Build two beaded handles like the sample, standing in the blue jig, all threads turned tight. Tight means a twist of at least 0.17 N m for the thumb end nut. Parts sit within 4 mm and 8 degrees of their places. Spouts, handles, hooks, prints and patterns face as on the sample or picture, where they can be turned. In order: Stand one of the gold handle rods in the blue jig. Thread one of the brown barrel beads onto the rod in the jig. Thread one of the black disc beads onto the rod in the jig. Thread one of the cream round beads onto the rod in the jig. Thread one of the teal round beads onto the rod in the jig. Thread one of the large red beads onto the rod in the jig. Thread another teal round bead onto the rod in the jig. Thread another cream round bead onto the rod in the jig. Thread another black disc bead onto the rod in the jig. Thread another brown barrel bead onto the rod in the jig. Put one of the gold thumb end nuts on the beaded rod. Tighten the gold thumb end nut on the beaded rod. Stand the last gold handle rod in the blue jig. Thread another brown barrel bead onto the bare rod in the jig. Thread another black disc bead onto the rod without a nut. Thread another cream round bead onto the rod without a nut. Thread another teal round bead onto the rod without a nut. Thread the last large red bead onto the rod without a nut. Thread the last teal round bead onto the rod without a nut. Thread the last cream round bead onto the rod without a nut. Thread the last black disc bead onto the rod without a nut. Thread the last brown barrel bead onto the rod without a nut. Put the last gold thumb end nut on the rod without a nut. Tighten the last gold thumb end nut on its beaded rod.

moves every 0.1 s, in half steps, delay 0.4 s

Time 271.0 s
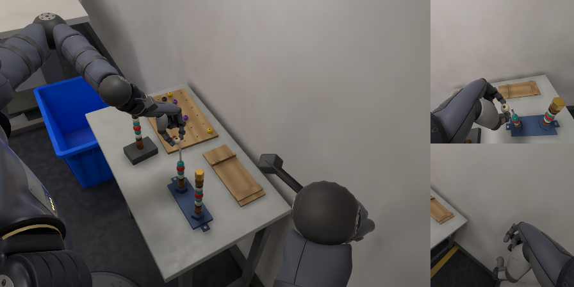C547 R552627316500600500579500561021t516522606i517573607m506544574r490540566l478539559e506607230 L482665404528593475432500426009t515470624i516439626m507455562r490457556l478459551e394618456

L510502490500498503500
L512502487
L512504487502500501500
L507506493
L501508498
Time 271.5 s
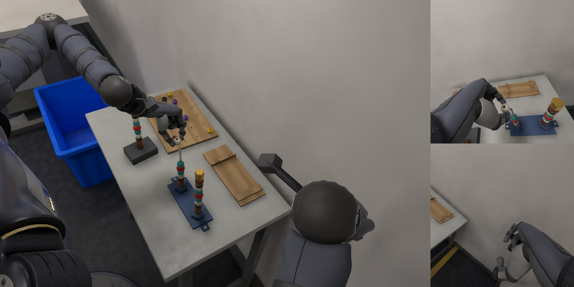C547 R552627316500600500579500561021t516522606i517573607m506544574r490540566l478539559e506607230 L483665403527593475433500426009t515470624i516439626m507455562r490457556l478459551e397618455

L499512502
L500518500
L500532500
L498548499t502491498i500509498e502524497
L498558499e501524498
